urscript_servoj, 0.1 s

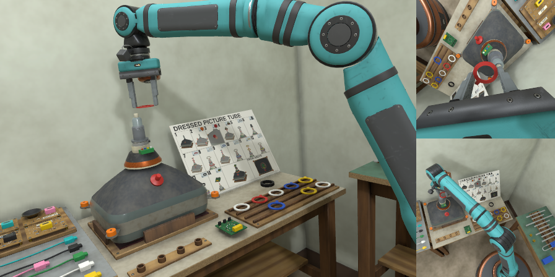R joints -34 19 64 0 98 63, 700 433 372, 0 -1 -100, 48 88 -1, 52. Camera -206 680 433, 88 -43 -20, -45 -89 -10
servoj([-0.5960, 0.3231, 1.1169, -0.0036, 1.7024, 1.0913])
rq_move(135)

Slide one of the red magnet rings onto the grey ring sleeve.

servoj([-0.6082, 0.3797, 1.0452, 0.0004, 1.7145, 1.1507])
rq_move(158)
